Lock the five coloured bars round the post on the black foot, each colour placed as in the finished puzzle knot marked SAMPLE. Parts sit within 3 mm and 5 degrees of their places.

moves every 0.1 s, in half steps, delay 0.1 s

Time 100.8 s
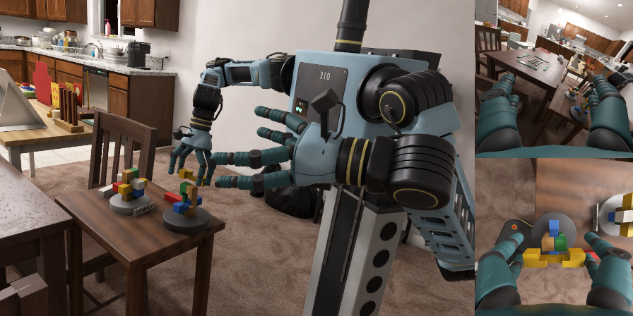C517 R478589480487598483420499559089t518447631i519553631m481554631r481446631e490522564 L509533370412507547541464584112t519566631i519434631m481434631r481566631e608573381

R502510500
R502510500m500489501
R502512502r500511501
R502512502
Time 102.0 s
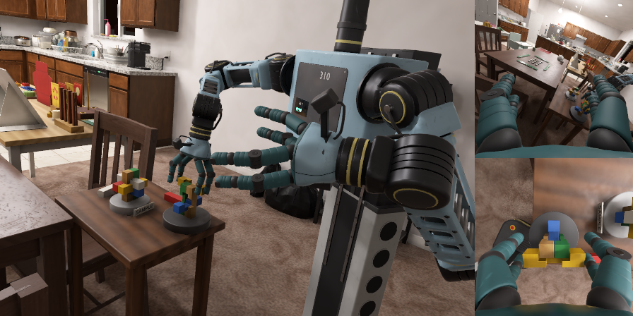C517 R477596480486598483420499559089t518447631i519553631m481554631r481446631e489524563 L509533370412507547541464584112t519566631i519434631m481434631r481566631e608572381

R502514502
R502514502
R502514500
R502514500m500487501r500512501
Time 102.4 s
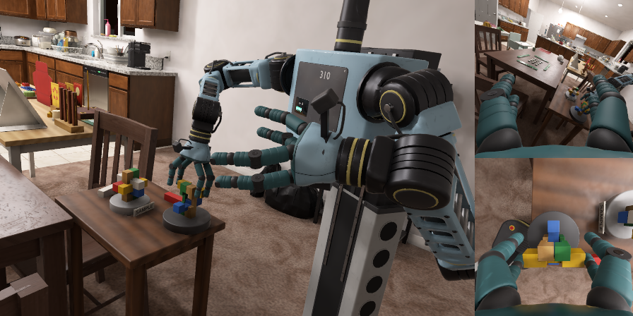C517 R477598480486598483420499559089t518447631i519553631m481554631r481447631e489525563 L509533370412507547541464584112t519566631i519434631m481434631r481566631e608572381

R502514500r500513502
R502512500
R502512500m500487501
R502512500
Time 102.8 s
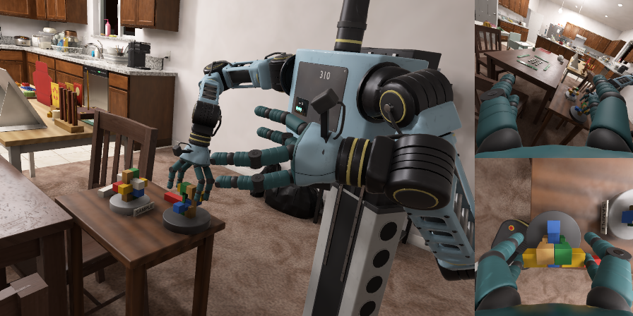C517 R478600480486598483420499559089t518447631i519553631m481553631r481446631e489526562 L509533370412507547541464584112t519566631i519434631m481434631r481566631e608572381

R502514500m500487501
R502512502
R502512502r500514501
R502510502
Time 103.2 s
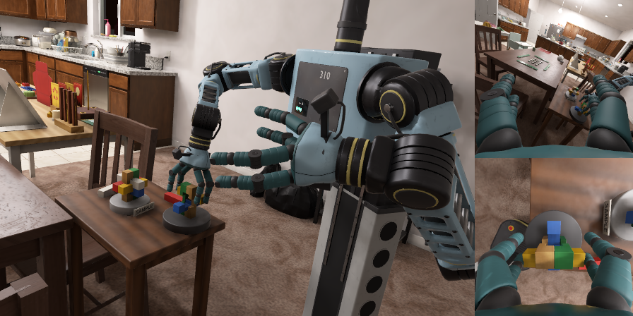C517 R478603480486598483420499559089t518447631i519553631m481553631r481446631e489526562 L509533370412507547541464584112t519566631i519434631m481434631r481566631e608572381

R502512500
R500512500m500486501r500514501
R500510500
R500508498
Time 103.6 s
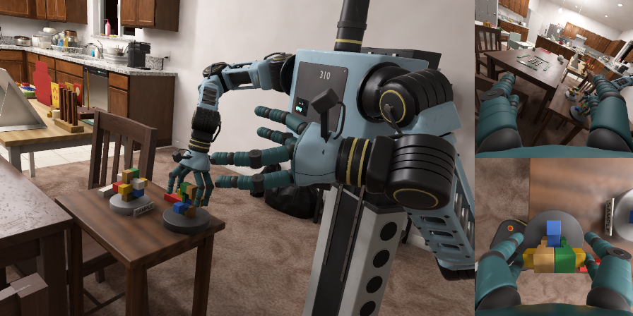C517 R477605480486598483420499559089t518447631i519553631m481554631r481447631e489527562 L509533370412507547541464584112t519566631i519434631m481434631r481566631e608572381

Rr500514501
R500502498
hold
Rm500485501
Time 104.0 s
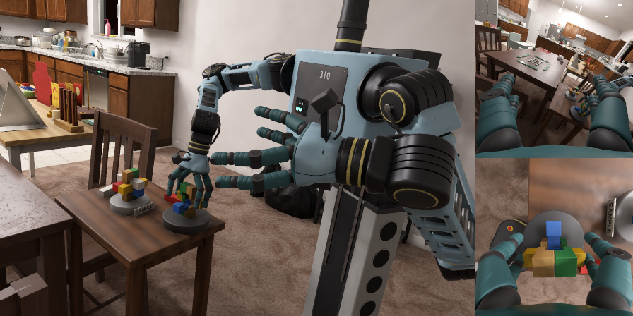C517 R477606479486598483420499559089t518447631i519553631m481554631r481447631e488528561 L509533370412507547541464584112t519566631i519434631m481434631r481566631e608572381

Rr500515501
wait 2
Rt500488500i500512500m500498504r500502504
Rt500489500i500513500m500502504r500498504
Rt500490500m500504504r500496504
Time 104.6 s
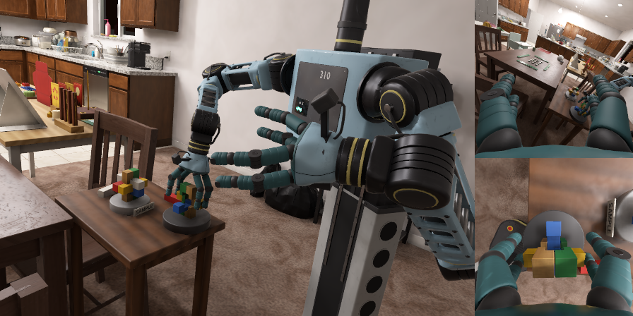C517 R477606479486598483420499559102t518441632i519559632m481555632r481445632e488528561 L509533370412507547541464584112t519566631i519434631m481434631r481566631e608572381

Rm500505501r500495501
Rm500505500r500495500
Rm500506497r500494497
R502496500m500506497r500494497
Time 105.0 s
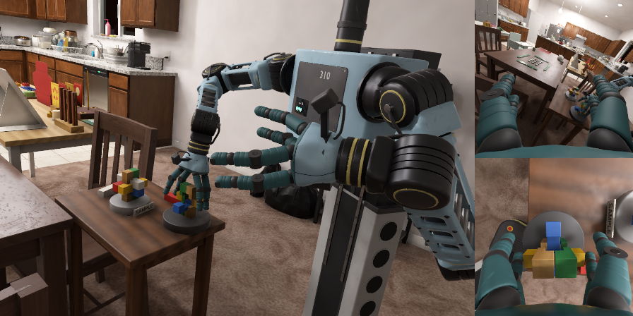C517 R477606479486598483420499559112t518434631i519566631m481561634r481439634e488528561 L509533370412507547541464584112t519566631i519434631m481434631r481566631e608572381

R502492500
R502480500r500497498
R502464500m500501499
R502456500
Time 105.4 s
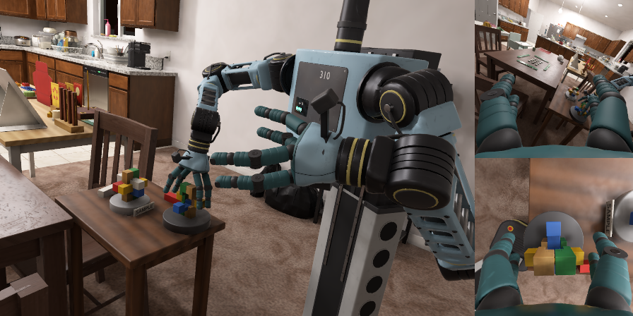C517 R477604479486598483420499559112t518434631i519566631m481566632r481434631e488527561 L509533370412507547541464584112t519566631i519434631m481434631r481566631e608572381

R502456502
R502466502
hold
hold
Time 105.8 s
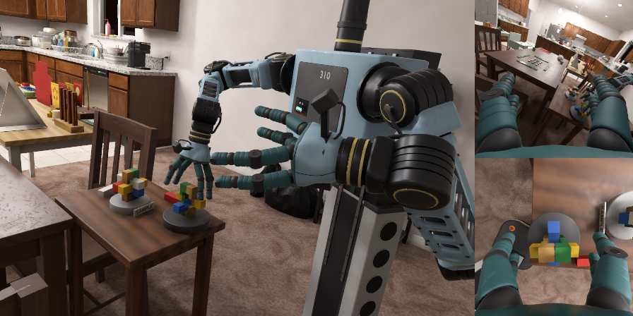C517 R477598479486598483420499559112t518434631i519566631m481566631r481434631e489525563 L509533370412507547541464584112t519566631i519434631m481434631r481566631e608572381

hold
hold
R498490502498504500500t500506500i500494500m500494500r500506500
R494480503498510502500t500512500i500488500m500488500r500512500
R483454508495522503500i500488500m500488500r500512500
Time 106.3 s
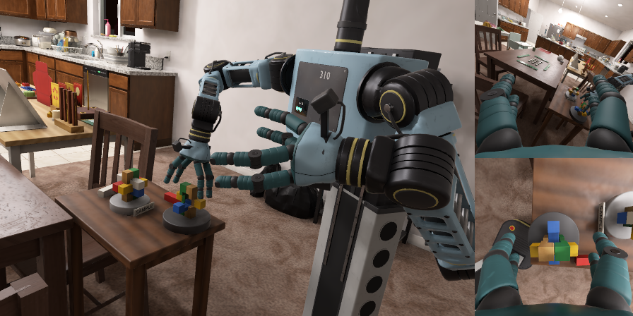C517 R477597479486598483420499560112t518436632i519565631m481564631r481435631e489525563 L509533370412507547541464584112t519566631i519434631m481434631r481566631e608572381

R472430512491534505500t500510500i500489500m500489500r500511500
R457406518487550508500t500510500i500489500m500489500r500511500
R446394523483564508500t500510500i500489500m500489500r500511500
R438404528481576507500t500510500i500489500m500489500r500511500
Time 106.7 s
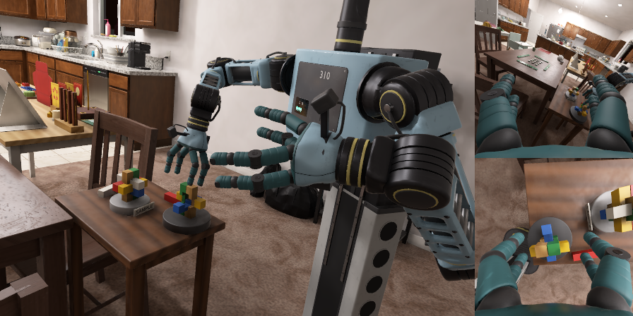C517 R473587481481596482431500572084t518450632i519550631m481550631r481449631e491521566 L509533370412507547541464584112t519566631i519434631m481434631r481566631e608572381

R429424530479584507500t500510500i500489500m500489500r500511500
R421450533475592507500t500510500i500489500m500489500r500511500
R414472536471598506500t500511500i500489500m500489500r500512500
R410488538469602506500t500512500i500488500m500488500r500512500
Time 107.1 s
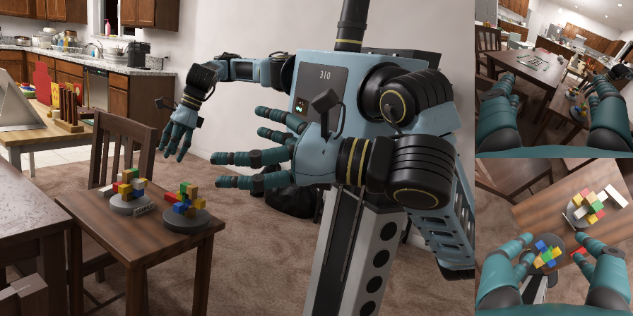C517 R461574485469593482469508595058t518463632i519537632m481537632r481462631e495518570 L509533370412507547541464584112t519566631i519434631m481434631r481566631e608572381

R408496540465602505500t500504499i500494499m500494499r500506499
R408498538462602501500t500512496i500481495m500481495r500518495e500498502
R408498538456600496500t500505499i500494499m500494499r500506499e498498498
R406498539453600489500t500511497i500485496m500485496r500515496e496498497
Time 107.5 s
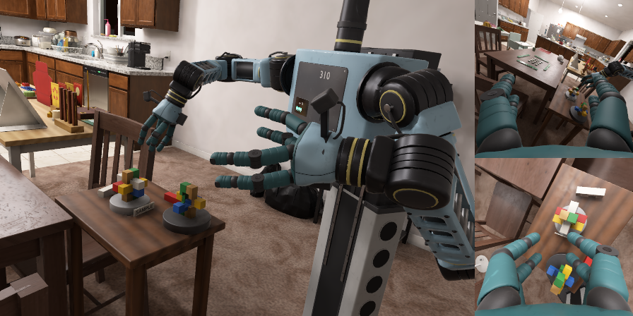C517 R444572492457589486532529590029t518477630i519521630m481521630r481478629e496518571 L509533370412507547541464584112t519566631i519434631m481434631r481566631e608572381

R406500539450598483500t500497502i500505502m500506502r500495502e493498495
R405500541447598476500e489500490
R406502539447596472500
R410514538450590469500m500504501
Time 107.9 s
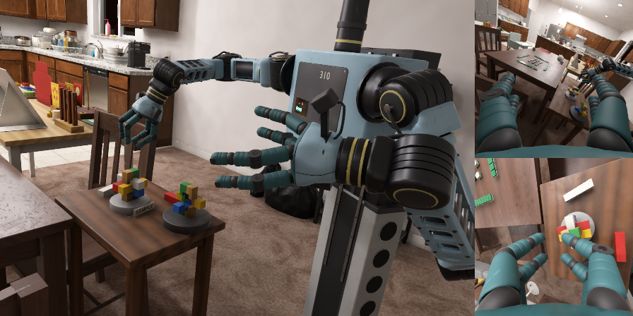C517 R430572497458590485572543555027t518477631i519521630m481521630r481479630e495518570 L509533370412507547541464584112t519566631i519434631m481434631r481566631e608573381

R416534535452584467500
R427564530456574466500i500501500
R438594528460564466500
R446620525464554467500
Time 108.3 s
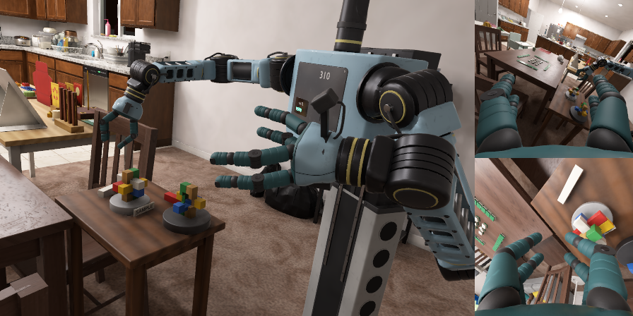C517 R415579503469592477595532498033t518475631i519524631m481525631r481475631e490521564 L509533370412507546541464584112t519566631i519434631m481434631r481566631e608573381

R453634522468546467500
R461630519472538468500
R468616516476532472500
R478586511482524481500
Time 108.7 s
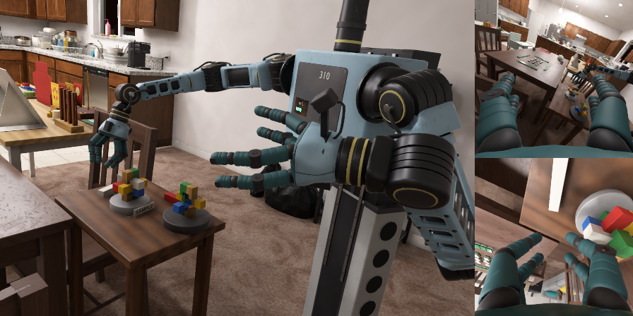C517 R408597506479592468595512472033t518475631i519525631m481525631r481475631e486528558 L509533370412507546541464584112t519566631i519434631m481434631r481566631e608573381

R487558508490516488500
R495530503
hold
hold
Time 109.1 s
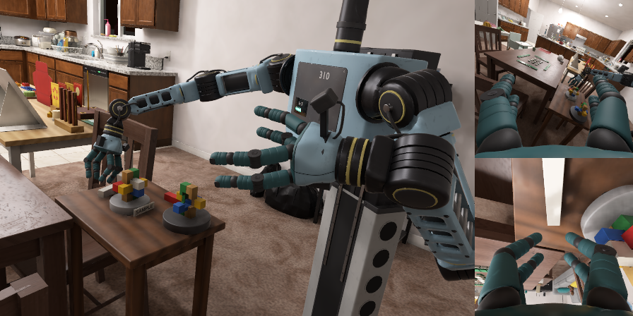C517 R404608508484591463592500461033t518475631i519525631m481525631r481475631e483534550 L509533370412507547541464584112t519566631i519434631m481434631r481566631e608573381

hold
hold
hold
R502506500
R502516500
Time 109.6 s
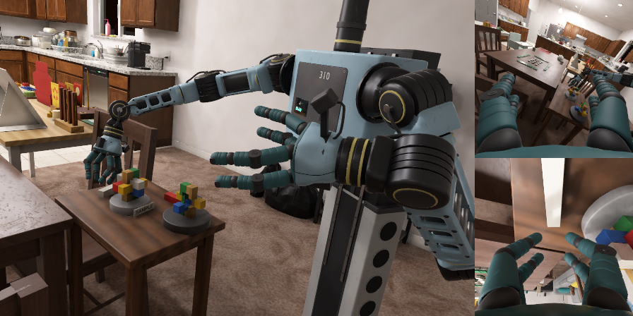C517 R404609507484591463592500460033t518475631i519525631m481525631r481475631e483534550 L509533370412507547541464584112t519566631i519434631m481434631r481566631e608573381

R502534500
R502548502
R502550500500500500500
R502544500
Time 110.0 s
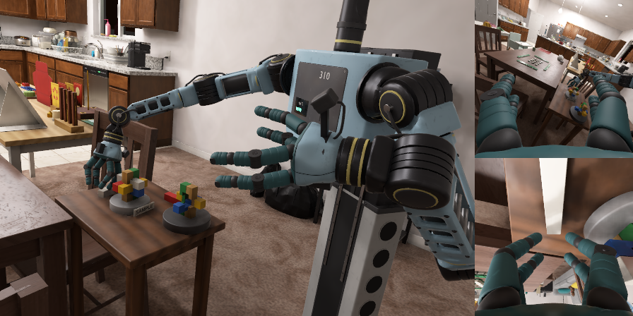C517 R404615508484591463592500460033t518475631i519525631m481525631r481475631e482536548 L509533370412507547541464584112t519566631i519434631m481434631r481566631e608573381

R502530500
R502518500
hold
hold
